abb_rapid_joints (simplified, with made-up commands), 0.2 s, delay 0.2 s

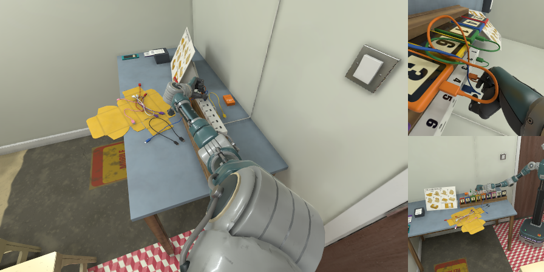R joints 26 41 16 57 -38 -69 0, 404 -766 995, -66 -61 -45, 68 -73 0, 8, tips 18 30 106, 18 63 108, 6 44 72, -10 41 64, -22 39 59. Torso joints 793. Base. Head -64 47. Camera 87 -78 1514, 29 -61 -73, -90 -43 0
MoveAbsJ [26.2,40.9,16.4,57.4,-38.1,-69.3,-0.3], v10, fine, tool0;
g_MoveTo 7.9;
Set_thumb [17.5,30.4,106.4];
Set_index [17.7,62.8,107.7];
Set_middle [6.3,43.7,72.2];
Set_ring [-10.0,41.2,64.5];
Set_little [-21.6,39.0,59.3];
Set_torso [793.1];
Set_base [0.0,0.0,0.0];
Set_head [-64.3,47.0];

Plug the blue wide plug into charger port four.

MoveAbsJ [30.4,40.8,18.2,64.0,-33.9,-75.2,-7.0], v300, fine, tool0;
g_MoveTo 8.4;
Set_thumb [17.4,30.4,106.3];
Set_index [17.2,64.3,107.6];
Set_middle [6.3,43.9,73.2];
Set_ring [-9.9,40.2,65.4];
Set_little [-20.9,39.6,59.2];
